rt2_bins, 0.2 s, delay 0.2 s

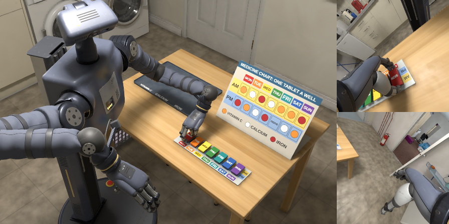R 383 -379 390, 0 0 -100, 100 0 0, 96, tips 15 -12 123, 21 106 124, 4 106 125, -13 107 122, -28 104 102. L 367 235 35, 0 0 -100, 43 90 0, 54, tips 15 -13 124, 24 -82 125, 6 -81 125, -10 -42 56, -22 -42 51. Base. Camera 661 -912 1236, -24 70 -67, 95 33 0

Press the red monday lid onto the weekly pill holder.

0 128 128 128 128 128 128 0 128 128 128 128 128 128 128 128 128 128 128 128 128 128 128 128 128 122 128 128 129 151 128 128 128 128 128 128 128 128 128 128 128 128 128 128 128 128 128 128
